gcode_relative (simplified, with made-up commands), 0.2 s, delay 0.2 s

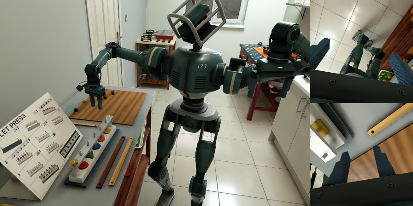R 308 -456 154, 1 2 -100, -11 -99 -2, 43. L 336 351 424, 0 0 -100, 50 -86 0, 110. Base. Camera 1129 290 740, -80 -38 -47, -44 90 3

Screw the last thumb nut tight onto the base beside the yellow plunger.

T1 G91 G1 X-26.3 Y-39.4 Z-2.5 A-0.3 B0.2 C8.2 S43.0
